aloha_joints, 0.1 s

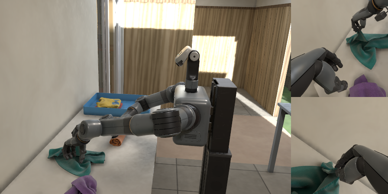R joints 56 35 -74 95 -2 -69 91, 673 -3 917, 46 -1 -89, 89 -1 46, 0, tips 18 45 120, 24 57 125, 6 57 124, -13 51 121. L joints 96 99 -108 124 86 -28 17, 563 277 981, 7 -4 -100, -86 51 -8, 38, tips 17 -19 124, 26 -74 124, 6 -74 124, -15 -75 121. Torso joints 628. Base. Camera 153 1264 1605, 10 -95 -30, -99 -11 3
[1.680, 1.727, -1.880, 2.166, 1.497, -0.488, 0.294, 0.40, 0.017, -0.019, 0.124, 0.026, -0.074, 0.124, 0.006, -0.074, 0.124, -0.015, -0.075, 0.121, 0.982, 0.609, -1.285, 1.659, -0.041, -1.210, 1.587, 0.00, 0.018, 0.045, 0.120, 0.024, 0.057, 0.125, 0.006, 0.057, 0.124, -0.013, 0.051, 0.121, 0.628, 0.000, 0.000, 0.000]

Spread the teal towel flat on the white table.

[1.673, 1.707, -1.880, 2.160, 1.457, -0.471, 0.345, 0.40, 0.017, -0.019, 0.124, 0.026, -0.074, 0.124, 0.006, -0.074, 0.124, -0.015, -0.074, 0.121, 0.989, 0.711, -1.242, 1.749, 0.047, -1.173, 1.518, 0.00, 0.021, 0.068, 0.108, 0.022, 0.038, 0.116, 0.006, 0.047, 0.119, -0.013, 0.052, 0.121, 0.628, 0.000, 0.000, 0.000]
